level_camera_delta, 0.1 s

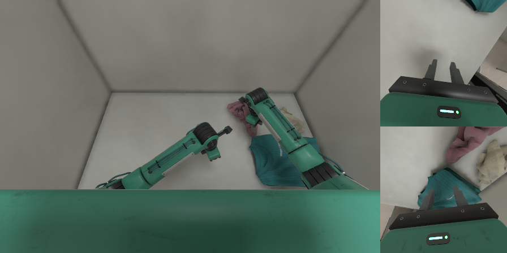R 346 716 453, 32 94 -9, 68 -16 72, 49. L 106 708 302, 25 97 7, 30 0 -95, 34. Base. Head 0 57. Camera 1717, 0 84 54, 100 0 0

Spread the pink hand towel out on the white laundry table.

R497499516495487494495 B500500500
